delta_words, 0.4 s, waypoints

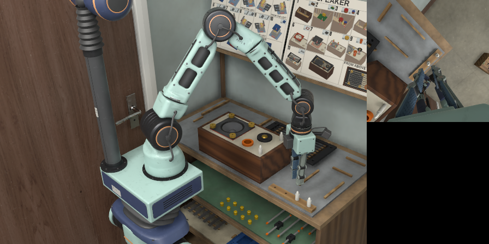R 312 969 1239, 0 100 0, 20 0 -98, 26. Base. Camera 1090, -4 51 86, 100 7 0

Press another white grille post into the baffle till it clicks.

R right 1 down 30 near 3 tipaway 0 B500500500
